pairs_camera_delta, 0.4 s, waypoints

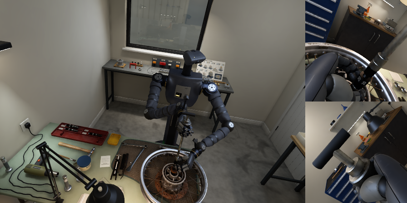R 211 163 919, 55 57 -61, -82 25 -51, 0, tips 16 52 117, 21 56 124, 5 37 119, -11 45 120, -25 65 109. L 160 429 1145, -94 30 14, -5 -55 83, 26, tips 15 -26 124, 24 -67 125, 6 -67 125, -10 -40 66, -21 -39 60. Base. Camera 1157, 11 -83 -54

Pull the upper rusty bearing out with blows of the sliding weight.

R: position x=+1 y=-5 z=+0 rotation rx=+0.9 ry=-0.4 rz=+0.8 thumb thumb_x=+5 thumb_y=+26 thumb_z=-19 index index_x=-2 index_y=-23 index_z=-12 middle middle_x=+0 middle_y=-1 middle_z=-1 ring ring_x=+0 ring_y=-2 ring_z=-1 little little_x=-3 little_y=-3 little_z=+0 | L: position x=+0 y=-2 z=+1 rotation rx=-0.1 ry=+0.0 rz=+0.0 grip=-20 thumb thumb_x=+0 thumb_y=-8 thumb_z=-2 index index_x=+0 index_y=+7 index_z=-1 middle middle_x=+0 middle_y=+5 middle_z=-1 ring ring_x=+0 ring_y=+0 ring_z=+0 little little_x=+0 little_y=-1 little_z=-1 | base forward=+0 left=+0 turn_left=+0.0
